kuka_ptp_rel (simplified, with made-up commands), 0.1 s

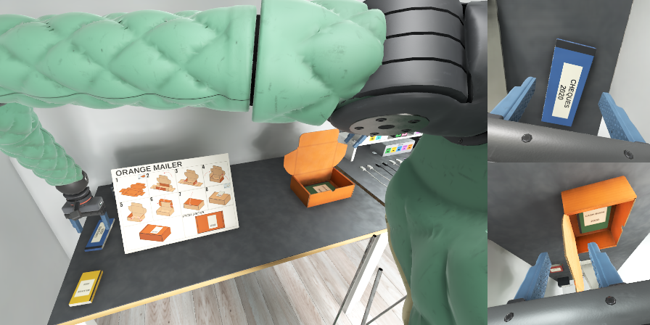R joints 63 27 -75 72 105 -75 -80, 857 -19 206, -27 56 -78, -90 -44 0, 50. L joints 51 96 -107 75 117 -38 -17, 304 998 60, 0 -1 -100, -30 95 -1, 84. Torso joints 865. Base. Camera -222 378 700, 85 11 -51, 13 -99 1

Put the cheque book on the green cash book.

R: PTP_REL {A1 0.00, A2 0.04, A3 0.00, A4 0.09, A5 -0.01, A6 0.02, A7 0.04}
L: PTP_REL {A1 -0.08, A2 -0.55, A3 -0.01, A4 -0.60, A5 0.31, A6 0.02, A7 -0.14}
